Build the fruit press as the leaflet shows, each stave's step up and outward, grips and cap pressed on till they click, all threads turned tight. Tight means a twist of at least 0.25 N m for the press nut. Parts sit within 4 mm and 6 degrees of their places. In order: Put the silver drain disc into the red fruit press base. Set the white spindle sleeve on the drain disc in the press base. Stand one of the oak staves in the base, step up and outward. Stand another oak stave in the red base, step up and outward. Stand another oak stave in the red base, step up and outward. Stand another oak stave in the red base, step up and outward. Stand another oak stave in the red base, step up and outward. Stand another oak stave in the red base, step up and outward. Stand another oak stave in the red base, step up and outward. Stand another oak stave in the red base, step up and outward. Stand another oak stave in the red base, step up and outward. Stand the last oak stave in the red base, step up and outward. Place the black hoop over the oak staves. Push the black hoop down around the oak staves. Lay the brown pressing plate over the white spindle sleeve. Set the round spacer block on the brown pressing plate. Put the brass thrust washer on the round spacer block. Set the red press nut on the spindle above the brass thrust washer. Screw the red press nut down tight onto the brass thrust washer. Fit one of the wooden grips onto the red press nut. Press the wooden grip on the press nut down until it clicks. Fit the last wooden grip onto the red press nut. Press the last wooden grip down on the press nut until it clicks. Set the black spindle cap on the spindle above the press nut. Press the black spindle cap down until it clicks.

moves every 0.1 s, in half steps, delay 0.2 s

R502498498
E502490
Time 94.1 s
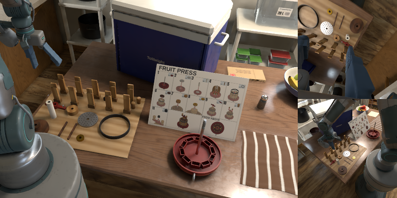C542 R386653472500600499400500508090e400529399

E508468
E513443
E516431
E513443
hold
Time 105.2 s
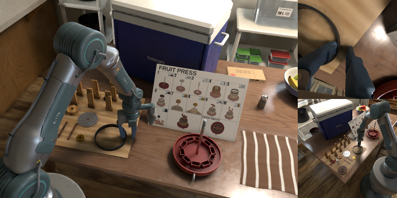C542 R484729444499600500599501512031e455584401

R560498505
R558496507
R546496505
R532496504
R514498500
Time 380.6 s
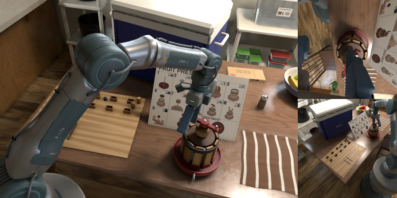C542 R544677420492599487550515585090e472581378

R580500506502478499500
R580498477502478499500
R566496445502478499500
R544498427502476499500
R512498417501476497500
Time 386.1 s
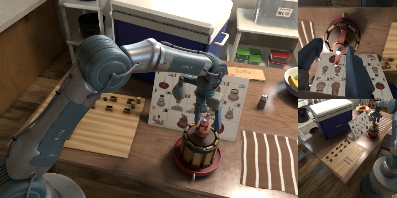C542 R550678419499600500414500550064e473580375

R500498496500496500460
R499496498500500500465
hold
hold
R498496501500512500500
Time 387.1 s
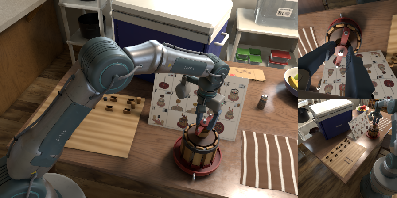C542 R552679419499600499425500566033e474582376

R506498502500568500500
R506498501500568500500
R506498501501568498500
R507498498501568498500
R507496497500568500500
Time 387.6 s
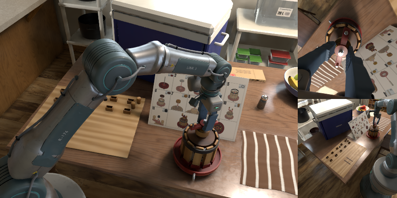C542 R554679421499600500477500597033e476583377

R506496496500568500500
R508496495500568500500
R507496492500568498500
R508496491497564499500
R505496493500556500500
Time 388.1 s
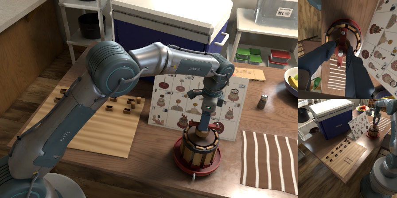C542 R556679421499600500532500595034e477585377

R504496495500542500500
R502496496499530498500
R499498496499518499500
hold
hold
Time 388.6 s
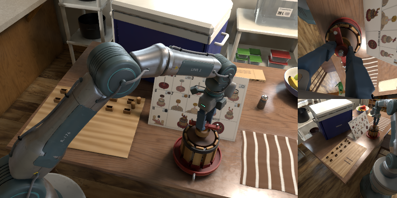C542 R558679420499600500570500572032e478585376

R499496496499506501518
hold
hold
hold
R499496496499500499500
R497494497499488499500
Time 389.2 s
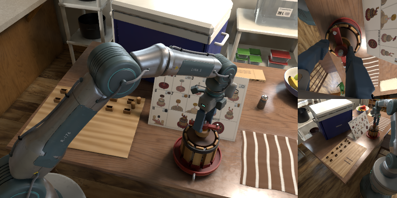C542 R558679420499600500571501570050e479586376

R496492499500476500500
R494490503500470500500
R495486504500470500500
R496476505500480500500
R497464502500490500500
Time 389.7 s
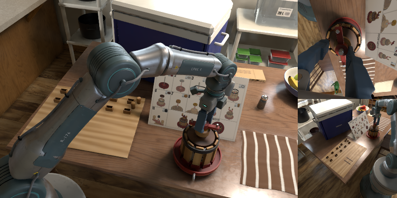C542 R558678420499600500561501579050e478585376

R494452502500496500500
R490448504500494500490
R474458511500484500500
R452474522500472500500
R431492536500460500500
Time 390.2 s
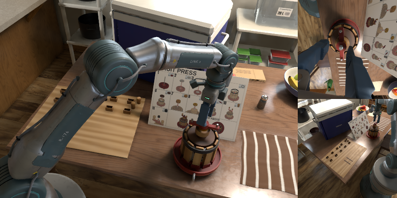C542 R557669421499600500551501586050e476583376

R416506547500450500500
R406520556500442500500
R401528563500436500500
R401534566500436502500
R404538568500436502500
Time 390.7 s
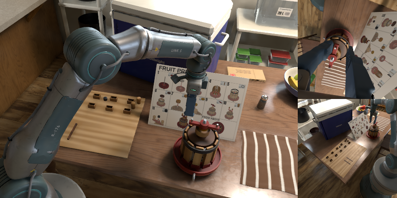C542 R539668432500600499515501599040e465576379

R408542571502436500500
R410544574502436500500
R414546575501438503500
R420548577502438501500
R421552578502440501500
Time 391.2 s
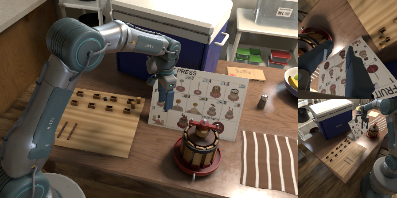C542 R515679450500600499457501590040e456575387

R421554581502440501500
R427556582501440501500
R431558584500442500500
R436562579502446499500
R442562576503448501500
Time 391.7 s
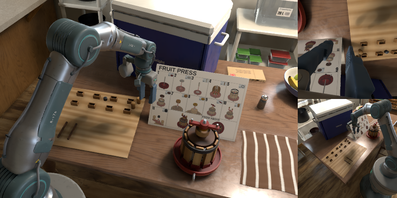C542 R496692469499600499419500558040e451582402

R453558563503458501500
R464556549502468499500
R478546531502480500500
R488532516502488500500
R495514507
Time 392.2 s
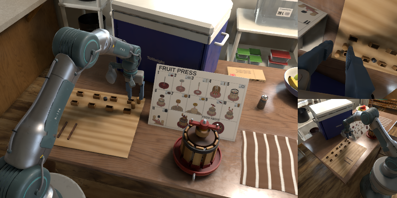C542 R481711490500600499401500514040e448595417

hold
R498498498
hold
hold
hold
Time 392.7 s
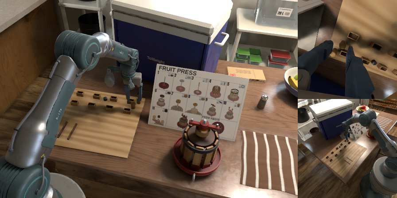C542 R480715492500600499400500508040e447599419

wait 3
R500516498
R502536500500498500500
R502548500
R500546498500500500497
R500534498
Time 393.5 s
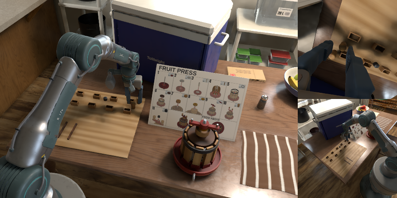C542 R480721492500600499400500508040e448601420

R500520498
R500508498
hold
hold
R498496498500500500463
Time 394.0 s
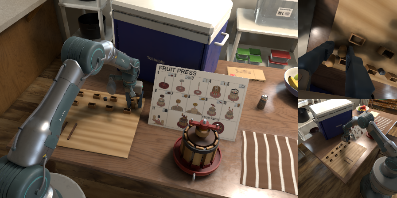C542 R480728492500600499400500508037e450606423

hold
hold
hold
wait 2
R500472496
R505446492500502500500
